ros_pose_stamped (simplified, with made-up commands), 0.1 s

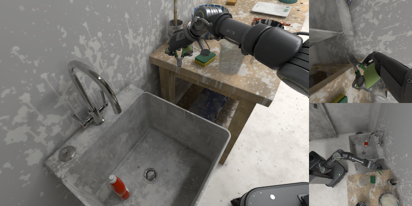R 444 -596 358, -23 -38 -90, 93 -35 -9, 22, tips 19 25 99, 19 77 98, 6 50 62, -12 47 56, -25 45 51. Camera 565 20 798, 1 -65 -76, -99 9 -9
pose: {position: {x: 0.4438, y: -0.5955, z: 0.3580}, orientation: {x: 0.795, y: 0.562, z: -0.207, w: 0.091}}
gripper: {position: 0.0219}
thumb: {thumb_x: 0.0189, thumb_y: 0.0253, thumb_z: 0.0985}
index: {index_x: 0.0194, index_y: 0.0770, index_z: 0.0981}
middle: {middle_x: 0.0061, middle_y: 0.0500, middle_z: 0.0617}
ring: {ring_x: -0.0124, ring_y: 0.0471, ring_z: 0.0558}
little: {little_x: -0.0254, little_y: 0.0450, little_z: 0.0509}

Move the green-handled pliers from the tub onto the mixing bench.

pose: {position: {x: 0.4096, y: -0.6483, z: 0.3529}, orientation: {x: 0.830, y: 0.509, z: -0.216, w: 0.077}}
gripper: {position: 0.0071}
thumb: {thumb_x: 0.0209, thumb_y: 0.0469, thumb_z: 0.0874}
index: {index_x: 0.0228, index_y: 0.0568, index_z: 0.0898}
middle: {middle_x: 0.0061, middle_y: 0.0500, middle_z: 0.0621}
ring: {ring_x: -0.0126, ring_y: 0.0473, ring_z: 0.0556}
little: {little_x: -0.0252, little_y: 0.0450, little_z: 0.0508}
